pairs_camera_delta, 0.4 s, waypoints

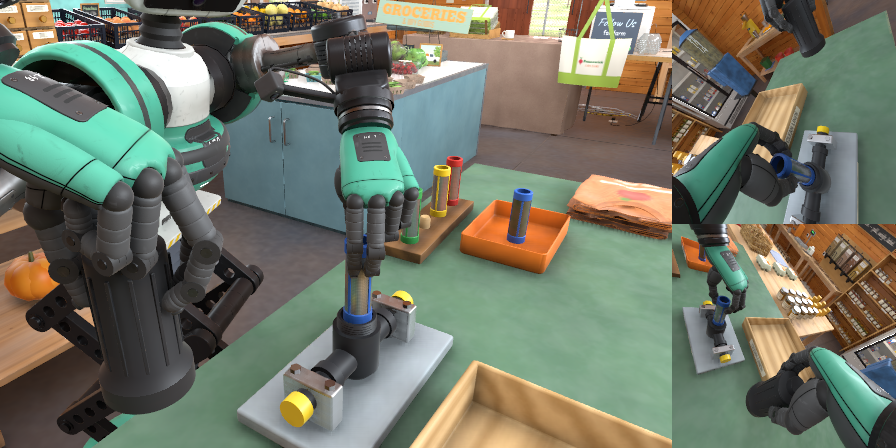R -125 38 317, -1 91 43, 100 -2 5, 40, tips 15 18 124, 24 73 125, 7 73 125, -10 43 56, -22 42 51. L 24 36 560, -1 91 42, -14 -41 90, 25, tips 15 -26 124, 23 -65 125, 6 -66 125, -11 -43 56, -22 -42 51. Base. Camera 441, 0 -91 -42

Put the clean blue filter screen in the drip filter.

R: position x=+0 y=+0 z=+0 grip=-15 thumb thumb_x=+6 thumb_y=+37 thumb_z=-13 index index_x=-3 index_y=-21 index_z=-6 middle middle_x=-1 middle_y=-17 middle_z=-6 ring ring_x=+0 ring_y=-1 ring_z=+0 little little_x=+0 little_y=+0 little_z=+0 | L: position x=+0 y=+16 z=+8 grip=-15 thumb thumb_x=+3 thumb_y=-35 thumb_z=-14 index index_x=-3 index_y=+19 index_z=-7 middle middle_x=-1 middle_y=+18 middle_z=-8 ring ring_x=+0 ring_y=+0 ring_z=+0 little little_x=+0 little_y=+0 little_z=+0
